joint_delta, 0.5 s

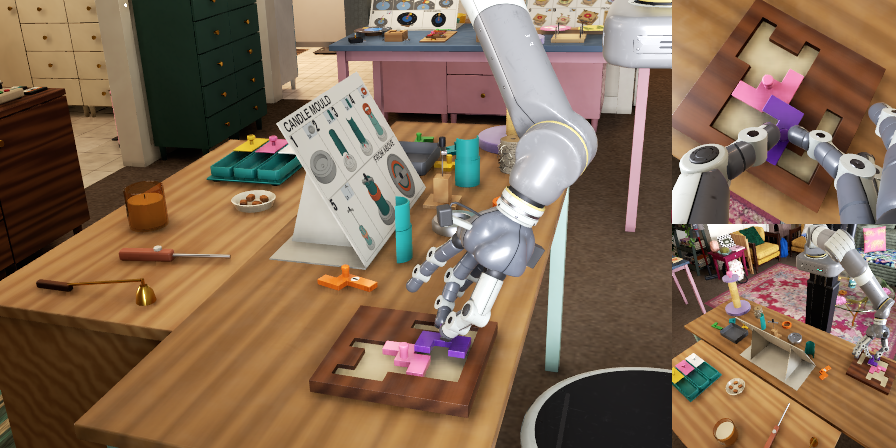R joints -38 76 43 102 79 -68 56, 340 545 59, 47 22 -86, 46 -89 3, 7, tips 0 -16 175, 30 94 176, 0 14 177, -30 94 176. Torso joints 886. Base. Camera 115 1490 613, 35 -86 -38, -93 -35 -6

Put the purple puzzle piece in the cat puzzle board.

R497510494493490503504493t500512495i500500500m500481492r500500500 B500500500
